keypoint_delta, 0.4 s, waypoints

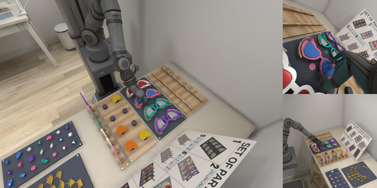R -15 594 379, 2 100 2, 64 0 -77, 28, tips 14 11 91, 13 66 92, 5 38 54. Base. Camera 1434, -1 82 57, 100 2 0

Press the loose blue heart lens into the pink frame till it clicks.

R496480509471491532489505502t499488511i500512511m500499508 B500500500
